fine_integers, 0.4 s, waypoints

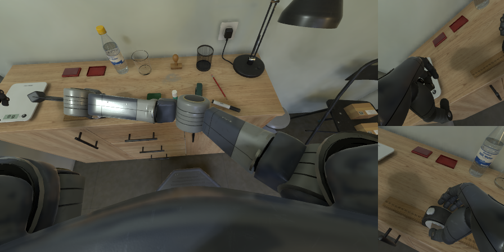R 430 381 57, -3 43 -90, 100 8 0, 53, tips 15 13 125, 21 81 126, 4 80 125, -13 81 121, -28 84 110. L 371 593 146, 0 0 -100, -100 0 0, 28, tips 16 -17 107, 16 -77 107, 6 -44 74, -9 -40 66, -21 -39 59. Camera 94 -1 535, 43 -4 -90, -8 -100 0
43013,38123,5742,-18911,-20379,-4288,5279,1457,1284,12459,2087,8090,12569,365,8036,12535,-1304,8119,12136,-2795,8410,10961,37056,59283,14566,-22183,22214,16,2825,1625,-1713,10683,1604,-7699,10729,603,-4376,7387,-943,-3993,6567,-2111,-3871,5921

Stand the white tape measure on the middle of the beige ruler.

42596,37371,11708,-18918,-20375,-4288,6579,1462,614,12451,2147,8669,12560,367,8722,12531,-1301,8785,12158,-2699,8830,10946,37042,59292,14564,-22183,22215,18,2840,1543,-1656,10641,1568,-7745,10725,605,-4376,7374,-944,-3996,6582,-2082,-3871,5872
